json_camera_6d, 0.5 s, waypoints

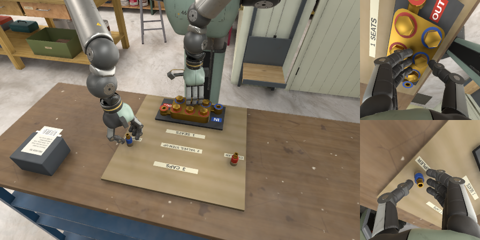R -181 56 734, 10 65 75, 78 -52 34, 29, tips 0 -24 145, 23 22 146, 0 22 147, -23 21 146. L 50 -88 843, 0 71 71, -10 -71 70, 35, tips 0 27 145, 23 -24 147, 0 -25 147, -23 -24 147. Base. Camera 618, -2 -70 -71
{"right": {"position": [-0.181, 0.056, 0.734], "rotation": [-0.611, -0.556, 0.564, 0.785, -0.519, 0.339], "gripper": 0.029, "thumb": [0.000, -0.024, 0.145], "index": [0.023, 0.022, 0.146], "middle": [0.000, 0.022, 0.147], "ring": [-0.023, 0.021, 0.146]}, "left": {"position": [0.050, -0.088, 0.843], "rotation": [-0.995, 0.072, -0.067, -0.098, -0.705, 0.702], "gripper": 0.035, "thumb": [0.000, 0.027, 0.145], "index": [0.023, -0.024, 0.147], "middle": [0.000, -0.025, 0.147], "ring": [-0.023, -0.024, 0.147]}, "base": [0.000, 0.000, 0.000]}

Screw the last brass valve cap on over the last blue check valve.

{"right": {"position": [-0.181, 0.056, 0.734], "rotation": [-0.611, -0.556, 0.564, 0.785, -0.519, 0.339], "gripper": 0.028, "thumb": [0.000, -0.024, 0.145], "index": [0.023, 0.022, 0.146], "middle": [0.000, 0.022, 0.147], "ring": [-0.023, 0.021, 0.147]}, "left": {"position": [0.051, -0.094, 0.836], "rotation": [-0.417, 0.646, -0.639, -0.909, -0.291, 0.299], "gripper": 0.033, "thumb": [0.000, 0.027, 0.145], "index": [0.023, -0.024, 0.147], "middle": [0.000, -0.025, 0.146], "ring": [-0.023, -0.024, 0.147]}, "base": [0.000, 0.000, 0.000]}
